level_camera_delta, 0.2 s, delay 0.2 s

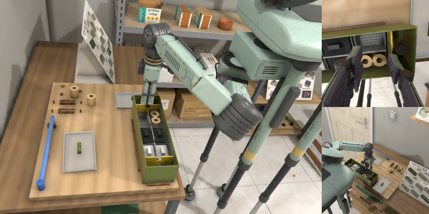R 47 602 787, 0 100 0, -5 0 100, 40. Base. Camera 779, 10 63 77, 99 -16 0

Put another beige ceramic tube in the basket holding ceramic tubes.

R405523538500493500500 B500500500
